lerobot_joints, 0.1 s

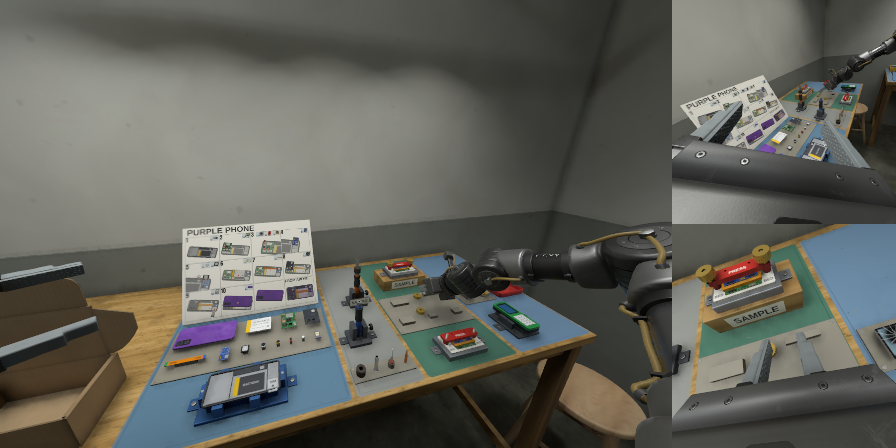R joints -49 117 22 94 -19 -17 -53, 639 -594 52, 75 -17 -64, -23 -97 0, 35. L joints 57 53 -16 120 -53 10 -108, 533 204 310, 46 -88 -7, -84 -41 -36, 110. Torso joints 589. Base. Camera 136 -36 509, 88 -36 -31, -38 -92 0
{"right_j1.pos": -49.2, "right_j2.pos": 116.8, "right_j3.pos": 22.4, "right_j4.pos": 94.3, "right_j5.pos": -19.4, "right_j6.pos": -16.9, "right_j7.pos": -52.8, "right_grip.pos": 32, "left_j1.pos": 56.8, "left_j2.pos": 53.0, "left_j3.pos": -15.8, "left_j4.pos": 120.4, "left_j5.pos": -52.9, "left_j6.pos": 9.9, "left_j7.pos": -107.9, "left_grip.pos": 100, "t1.pos": 589.1, "forward.pos": 0.0, "left.pos": 0.0, "turn_left.pos": 0.0}

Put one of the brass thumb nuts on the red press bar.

{"right_j1.pos": -52.0, "right_j2.pos": 122.5, "right_j3.pos": 24.9, "right_j4.pos": 95.5, "right_j5.pos": -27.2, "right_j6.pos": -24.9, "right_j7.pos": -37.7, "right_grip.pos": 32, "left_j1.pos": 56.8, "left_j2.pos": 53.0, "left_j3.pos": -15.8, "left_j4.pos": 120.4, "left_j5.pos": -52.9, "left_j6.pos": 9.9, "left_j7.pos": -107.9, "left_grip.pos": 100, "t1.pos": 589.1, "forward.pos": 0.0, "left.pos": 0.0, "turn_left.pos": 0.0}
